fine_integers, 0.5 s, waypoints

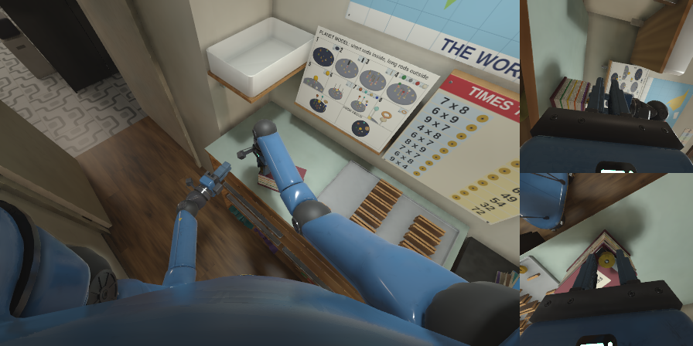R 580 31 114, 0 0 -100, 81 58 0, 36. L 556 177 140, 87 -49 0, 0 1 100, 13. Base. Camera 99 6 857, 52 4 -85, 8 -100 0
57972,3079,11400,-14347,-27935,11,3611,55640,17746,13985,14028,8257,8166,1340,0,0,0

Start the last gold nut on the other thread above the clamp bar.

57644,2650,14085,-12287,-28893,29,3611,55628,17732,13997,14027,8260,8164,1340,1,9,0
